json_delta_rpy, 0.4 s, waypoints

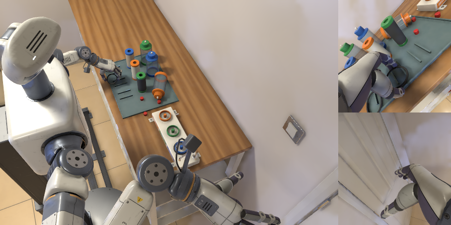R 435 -503 666, 88 0 -48, 6 -99 12, 96, tips 15 -12 123, 21 106 124, 4 106 125, -13 107 122, -28 104 102. L 314 517 55, 7 -3 -100, -97 25 -8, 57, tips 15 -11 125, 23 -84 126, 6 -83 125, -10 -41 61, -22 -40 55. Base. Camera 183 -637 1269, 23 54 -81, 93 -37 1

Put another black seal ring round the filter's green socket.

{"right": {"position": {"x": 0.2, "y": -0.5, "z": -0.3}}, "left": {"position": {"x": 30.9, "y": -73.4, "z": 57.3}, "rotation": {"roll": -0.5, "pitch": 0.4, "yaw": -5.7}, "grip": 0.57, "thumb": {"thumb_x": -0.1, "thumb_y": -0.5, "thumb_z": 0.0}, "index": {"index_x": 0.0, "index_y": 0.8, "index_z": 0.0}, "middle": {"middle_x": 0.0, "middle_y": 0.8, "middle_z": -0.1}, "ring": {"ring_x": 0.0, "ring_y": 0.0, "ring_z": 1.6}, "little": {"little_x": 1.0, "little_y": 0.0, "little_z": 1.0}}}
